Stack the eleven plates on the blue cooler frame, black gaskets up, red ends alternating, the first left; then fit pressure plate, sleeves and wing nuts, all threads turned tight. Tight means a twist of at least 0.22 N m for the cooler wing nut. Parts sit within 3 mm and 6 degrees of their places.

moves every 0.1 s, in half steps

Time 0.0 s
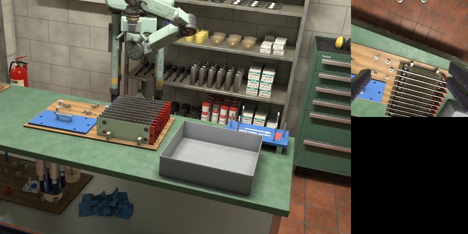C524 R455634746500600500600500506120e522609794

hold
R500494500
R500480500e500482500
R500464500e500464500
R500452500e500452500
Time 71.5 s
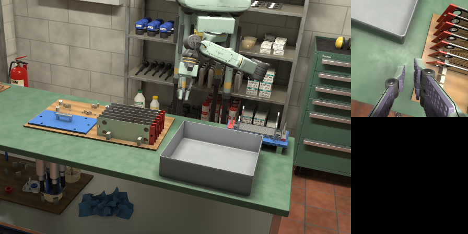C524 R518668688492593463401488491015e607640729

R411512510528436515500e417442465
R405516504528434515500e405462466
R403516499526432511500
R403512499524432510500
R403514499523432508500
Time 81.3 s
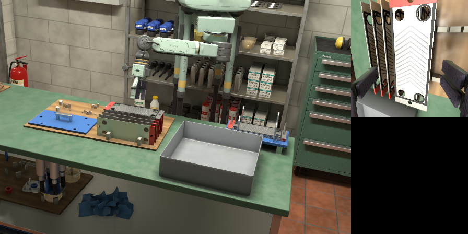C524 R468670682492594466521535591104e561621720

R494510477557500487500e419514503
R497506480544500489500e429516505
R498506487529500493500
R499502493
hold
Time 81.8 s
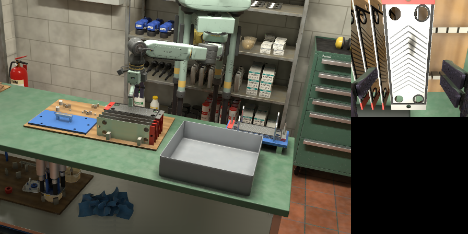C524 R467672678500600500524500597104e545625721

hold
R501500498500498500500
hold
R500500500500500500500
R500502500
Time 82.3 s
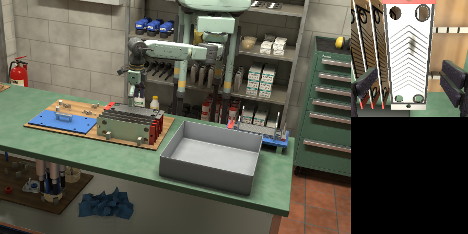C524 R467672678500600500523500597104e545625721

R499510497
R497524496
R496534498
R497540501
R500534500
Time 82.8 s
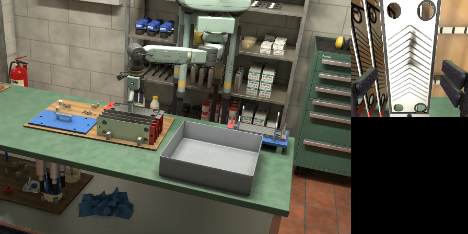C524 R466679678500600500523500597104e545628721

R500526500
R500512500
R500504500500500500476
hold
hold
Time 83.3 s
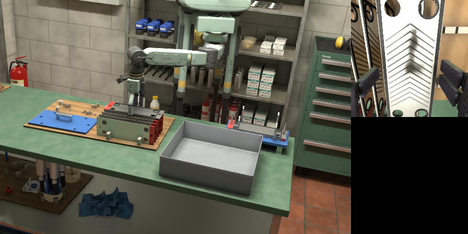C524 R466682678500600500523500597097e546629720

hold
hold
hold
hold
hold
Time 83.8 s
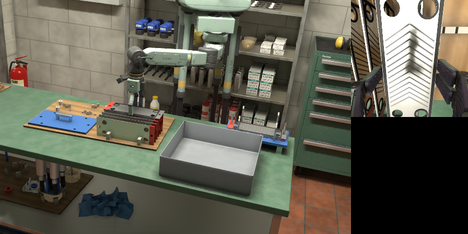C524 R466682678500600500523500597089e546629720

R500498500
R504490500500498500500
R513478500500492500500
R535468498500478500500
R559466495500462500500
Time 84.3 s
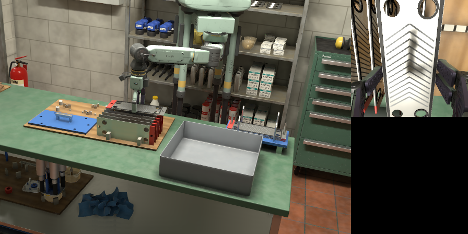C524 R471677678500600499513501599089e549627720

R588470492500446500500
R604478492502436501500
R610480493503430499500
R610482493503430499500
R610482493501430498500
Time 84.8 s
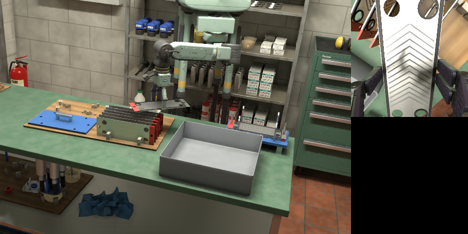C524 R497672676500600500456500590089e572623721

R613482492500428500500
R613480492500428500500
R613482492502428501500
R608484492503432499500
R608484492503432499500
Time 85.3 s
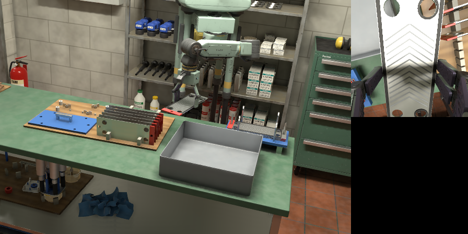C524 R523668674499600500415500552089e595618728

R610486493501430498500
R610490493500430500500
R608496492500430500500
R608498492501430498500
R611500491501430498500
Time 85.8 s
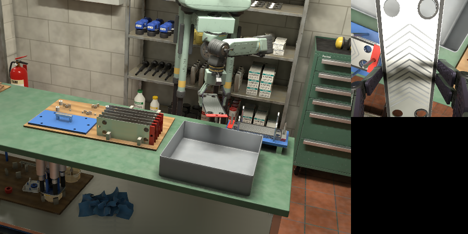C524 R554666672500600500401500485089e612614739

R608498492500432500500
R613498492500430500500
R610500493500430500500
R611502491501430498500
R608502492501432498500
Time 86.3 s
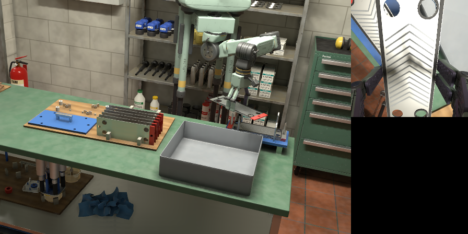C524 R583666670500600500429500430089e623612749

R606506493500432500500
R604512492498434499500
R585520493498446499500
R561524496501462498500
R532524499500478500500
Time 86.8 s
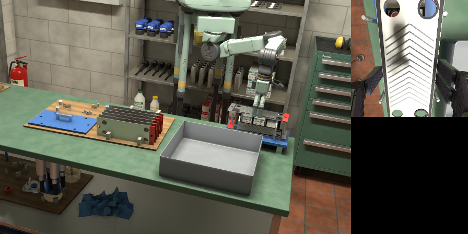C524 R604670668500600500467500405089e629613755

R514520499
hold
R500502500
hold
hold
R499502502501498498500
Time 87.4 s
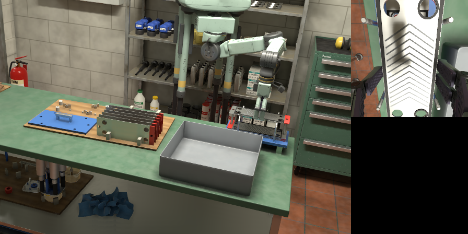C524 R606673668500600500471500404089e630614756

R499506502
R498510504
R500514504
R501520503
R500528500502498501500e505520498
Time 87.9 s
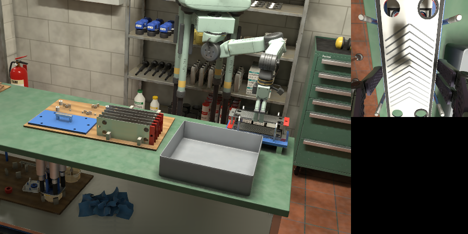C524 R605676669501600500472500404089e630615756

R500536500
R500542500500500500500
R500546500
R500546500
R500538500
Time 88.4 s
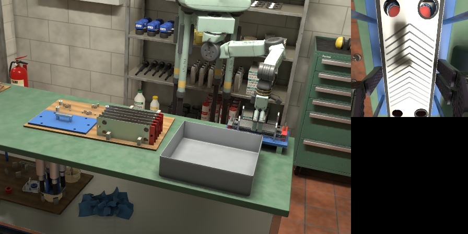C524 R605687669500600501472501404089e632621755

R500524500
hold
R500502500500500500515
hold
hold
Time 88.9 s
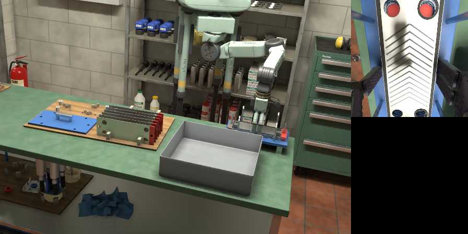C524 R605690669501600501472501404093e632623755

hold
hold
hold
R499498502
R499484502
R500464500
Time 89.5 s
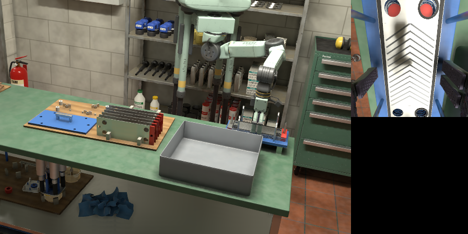C524 R605690669501600501472501404104e632622755

R498434499
R493412501
R471412503
R444426504500500500460
R405456508500500500460
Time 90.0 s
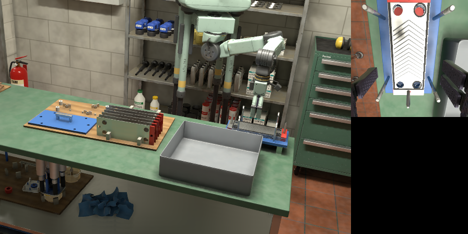C524 R600670670500600500472500404104e628613755

R378476512500498500460e471496469
R362492513502498501460e468514458
R360498512502498501460e459510453
R357500513500498500460e448496452
R359500514500498500460
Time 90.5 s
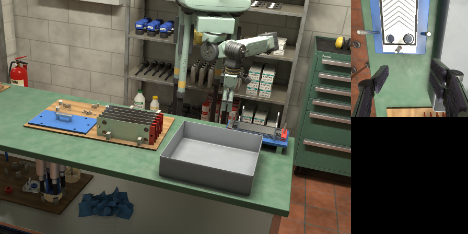C524 R570667672501600501474501404072e619612745

R357502514499500502460
R357504513499500502460
R359506514500498500465
R359508514
R362512513
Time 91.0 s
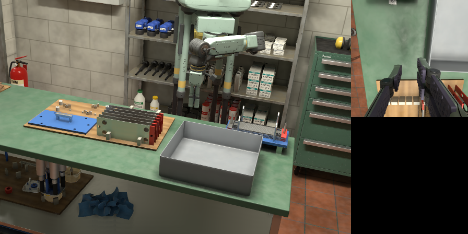C524 R529668676501600501475501403022e599610733

R357516513499498502500
R357518513
R357518513
R362516513
R369516512499498502500
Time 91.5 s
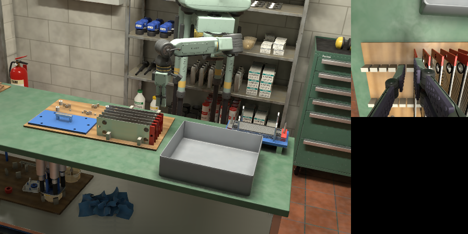C524 R496672679501600501476501403015e571613724

R381514511
R392514511
R417510508
R448506504
R476502499
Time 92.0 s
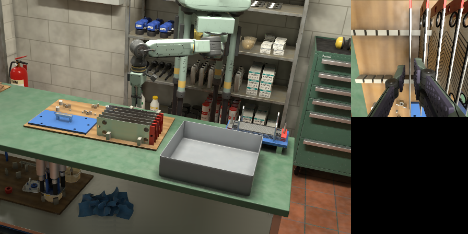C524 R469675682501600501477501403015e548617723

hold
hold
hold
R501518503
R501538503
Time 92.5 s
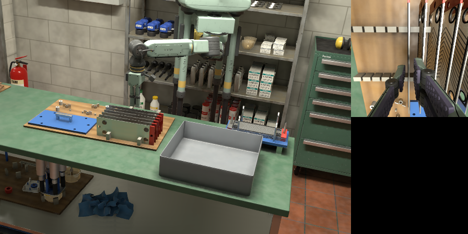C524 R467676682500600500477500403015e548617723

R501548503
R502542501
R502524501
R500510500500500500485
R500500500
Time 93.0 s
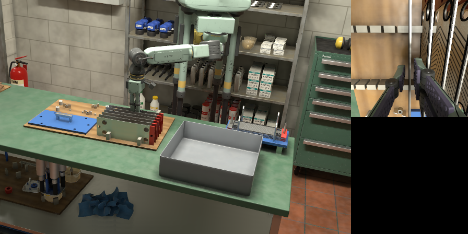C524 R468684682500600500477500403014e549621722

hold
hold
hold
hold
hold
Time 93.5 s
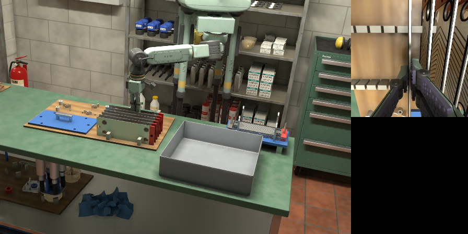C524 R468684682500600500477500403004e549621722

hold
R500496500
R500482500
R500462500
R499432502
